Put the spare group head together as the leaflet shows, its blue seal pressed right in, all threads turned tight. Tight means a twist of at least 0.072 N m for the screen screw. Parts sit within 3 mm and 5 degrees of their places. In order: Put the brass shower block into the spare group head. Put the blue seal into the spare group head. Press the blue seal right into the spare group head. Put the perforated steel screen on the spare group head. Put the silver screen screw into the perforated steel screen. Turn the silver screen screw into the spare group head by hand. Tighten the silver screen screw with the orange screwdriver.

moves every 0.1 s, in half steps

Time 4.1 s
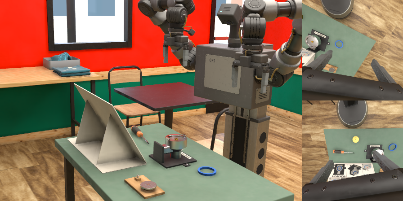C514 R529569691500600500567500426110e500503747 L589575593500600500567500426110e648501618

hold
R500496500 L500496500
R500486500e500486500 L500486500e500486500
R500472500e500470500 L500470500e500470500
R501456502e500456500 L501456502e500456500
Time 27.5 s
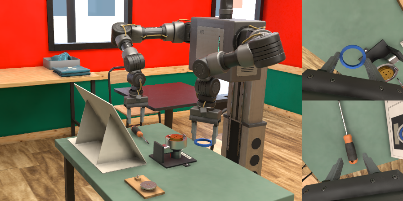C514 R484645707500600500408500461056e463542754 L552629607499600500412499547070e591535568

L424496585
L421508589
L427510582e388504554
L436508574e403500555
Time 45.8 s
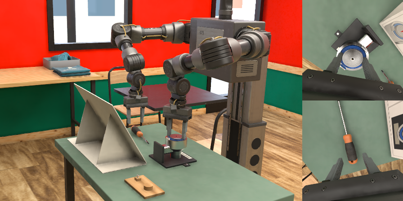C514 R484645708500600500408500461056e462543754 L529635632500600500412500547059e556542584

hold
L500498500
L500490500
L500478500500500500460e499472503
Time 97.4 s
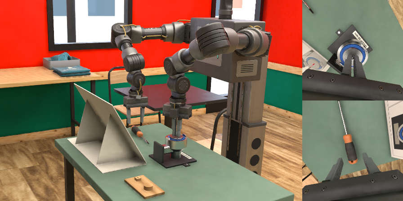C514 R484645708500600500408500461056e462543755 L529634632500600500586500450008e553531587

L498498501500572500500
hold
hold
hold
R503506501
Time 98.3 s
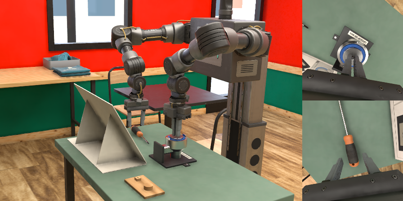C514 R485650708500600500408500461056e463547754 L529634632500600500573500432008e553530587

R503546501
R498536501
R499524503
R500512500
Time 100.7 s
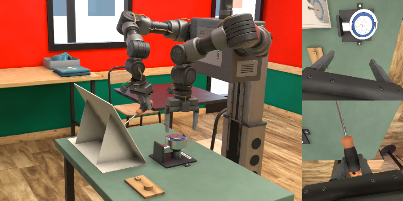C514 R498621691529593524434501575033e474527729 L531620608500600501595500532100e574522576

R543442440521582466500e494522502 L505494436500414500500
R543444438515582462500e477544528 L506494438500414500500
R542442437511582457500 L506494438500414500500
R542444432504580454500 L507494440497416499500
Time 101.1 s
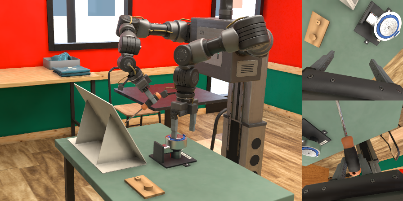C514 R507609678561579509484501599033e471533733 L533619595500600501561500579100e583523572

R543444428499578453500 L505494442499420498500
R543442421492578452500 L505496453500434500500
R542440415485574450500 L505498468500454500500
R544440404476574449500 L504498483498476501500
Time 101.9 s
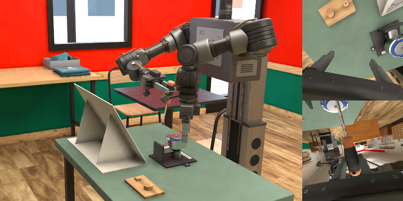C514 R525589642569521431571500570033e473583753 L534618585500600500516500599100e588525570

R541490411474528478500
R528506444485516489500
R516516475
R505514496
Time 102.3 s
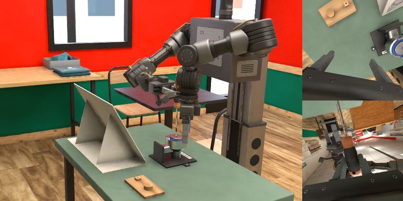C514 R530589630560506420580500560033e482594748 L534618584500600500516500599100e588525570

R503506501498500501500
hold
hold
hold
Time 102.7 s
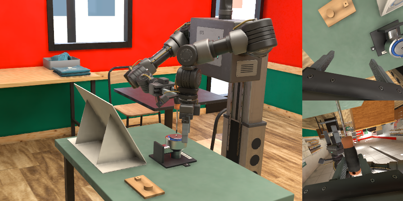C514 R531590630560506420580500560033e483595748 L534618585500600500516500599100e588525570

R500500500 L500500500
hold
R500506500
R500510500
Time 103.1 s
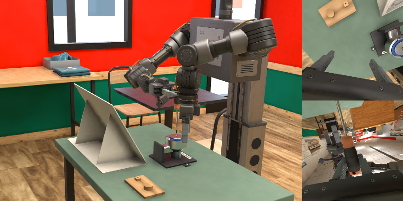C514 R530590630560506420580500560033e483595748 L534618585500600500516500599100e588525570

R500512500
R500510500
R500510500
R501508502500502500500
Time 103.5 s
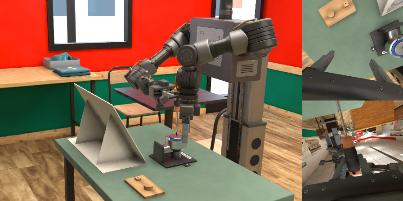C514 R530593630560506420580500560033e484596748 L534618585500600500516500599100e588525570

R500506500500510500500
R497506499500516500500
R497506499500522500500
R497506499500522500500
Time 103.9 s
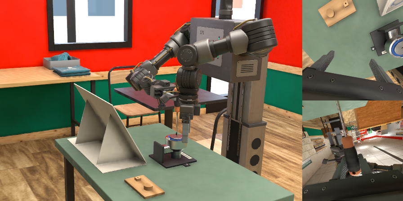C514 R530593630553506415585500553033e485599750 L534618585500600500516500599100e588525570

R497506499500524500500
R495506498499524498500
R495506498499524498500
R495506498499524498500
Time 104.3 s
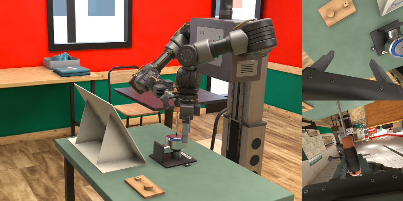C514 R530593630540506408592501540033e489604753 L534618585500600500516500599100e588525570

R495506498499524498500
R495506498499524498500
hold
R497506499500508500500
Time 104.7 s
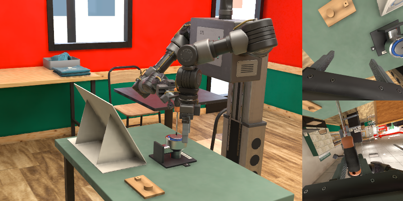C514 R530593630527505404596501527033e494609754 L534618585500600500516500599100e588525570

hold
hold
hold
R499504498500498500500
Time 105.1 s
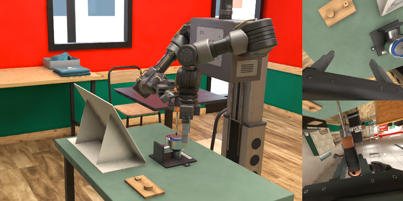C514 R530593630527505404596501527033e494609754 L534618585500600500516500599100e588525570

R499502498502494499500
R499498498
R499492498500498500500
R500484500498504501500
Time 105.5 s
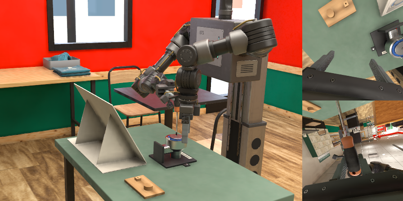C514 R530592629529506405596500530033e493608753 L534618585500600500516500599100e588525570

R498480501498508501500
R499488503
hold
hold
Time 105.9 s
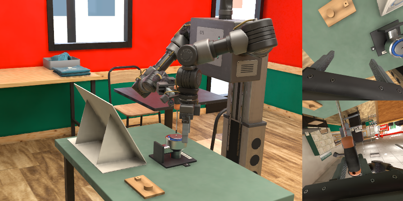C514 R529590629526506404597500526033e493608753 L534618585500600500516500599100e588525570

hold
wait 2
R502500499
R501500497
hold
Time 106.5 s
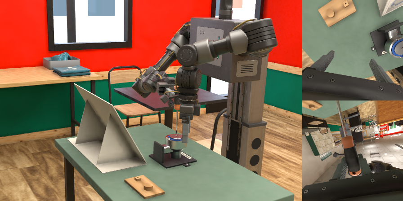C514 R529590629526506404597500526033e494609753 L534618585500600500516500599100e588525570

hold
hold
R500488504
R494480513502500499500
R482484537510492503500
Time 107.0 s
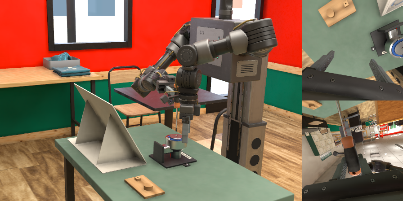C514 R529588630526506404596500526033e493608753 L534618585500600500516500599100e588525570

R468496562520482507500e420428542
R456510590534466515500
R451524607543450522500
R453540611547438527500
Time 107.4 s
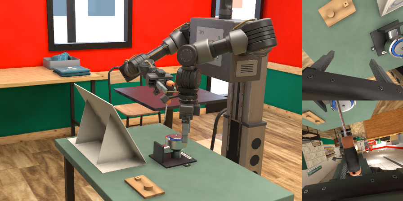C514 R521591648547530417587502549033e475590762 L534618585500600500516500599100e588525570

R457548605546430531500
R462552596542424535500
R465554587534422538500
R465554582529418540500
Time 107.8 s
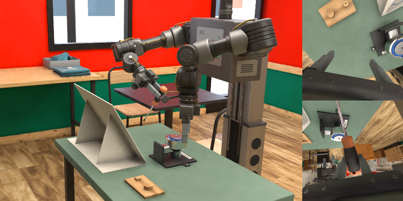C514 R514601666567561458552502585033e465564759 L534618585500600500516500599100e588525570

R464554578522418541500
R464552574514418542500e510376410
R463554570508416544500e524376412
R459552567502414544500e533382419 Le496494501
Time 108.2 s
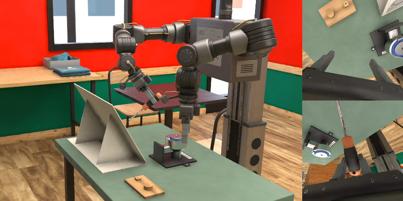C514 R506612680559581500499502600033e466541743 L534618585500600500516500599100e588525570

R458550563497414542500e535410431
R457550562491414538500e530440450
R458552557487414533500e522458468
R459550554483414528500e510476487
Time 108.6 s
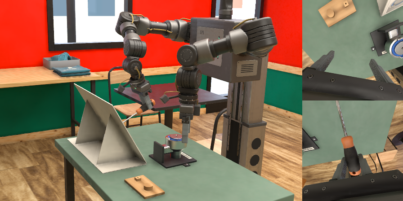C514 R498622691531593520443501582033e472528733 L534618585500600500516500599100e587524571

R460548552480414525500e500490504
R461548549476412522500
R462552547475412518500
R464560546475412512500
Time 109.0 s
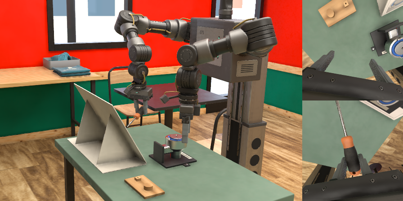C514 R491632700506599516407500536033e470527735 L534618585500600500516500599100e587524571

R469566542477412507500
R473578536477414502500e472562556
R481588529480416499500e472584560
R488588518484430498500e480592553
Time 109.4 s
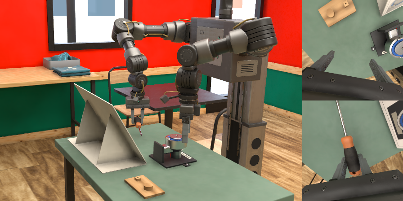C514 R486647707500600503402500479033e465537746 L534618585500600500516500599100e588524571

R493576509491448499500e490582536
R497556503496470500500e497562520
R500534500
R502516499
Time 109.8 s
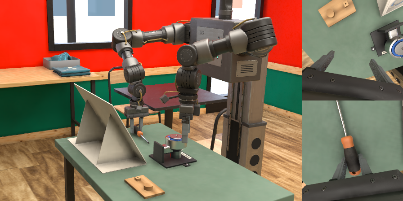C514 R485658707500600500408500461033e464550750 L534618585500600500516500599100e588524571

hold
hold
R501500502
hold
R500500500500500500523
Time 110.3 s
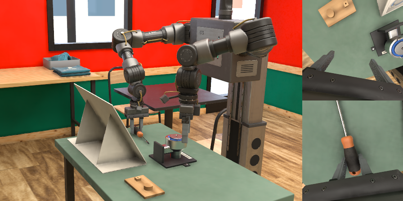C514 R485658707500600500408500462033e464550750 L534618585500600500516500599100e588524571

hold
hold
hold
R501494502
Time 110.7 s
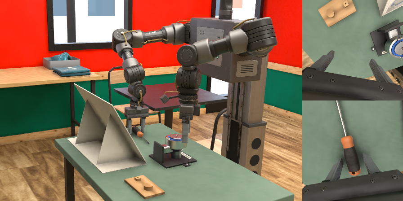C514 R485658707500600500408500461056e464550750 L534618585500600500516500599100e588524571

R500484500
R500466500
R500442500
R500424500
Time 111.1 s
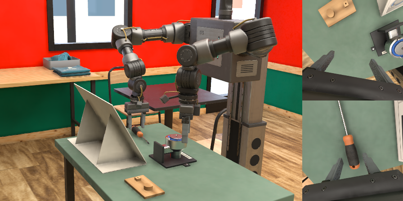C514 R485650708500600500408500462056e464546751 L534618585500600500516500599100e588524571

R500418500
R501430502
R500450500
R498472501
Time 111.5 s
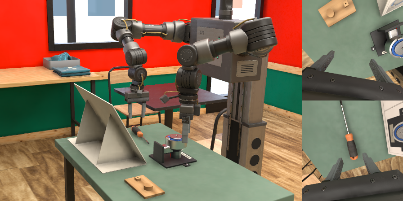C514 R485638707500600500408500462056e463535753 L534618585500600500516500599100e588524571

R500488500
hold
hold
hold
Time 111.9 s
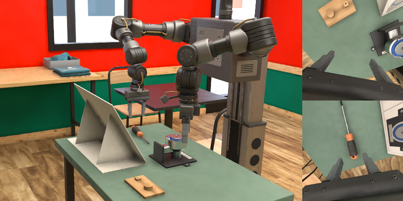C514 R485637707500600500408500462056e463534753 L534618585500600500516500599100e588524571

hold
hold
hold
hold
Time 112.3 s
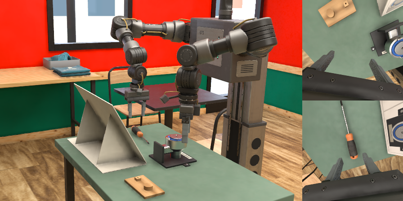C514 R485637707500600500408500461056e463534753 L534618585500600500516500599100e588524571

done
